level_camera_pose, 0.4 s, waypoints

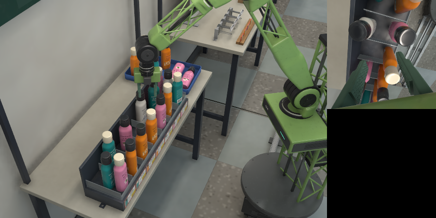R -71 1095 1312, -1 100 -1, 100 1 8, 58. Base. Camera 1374, 0 67 74, 100 0 0
R482774578499600499600501508058 B500500500

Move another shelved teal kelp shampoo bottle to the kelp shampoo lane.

R488776618500600500600500506058
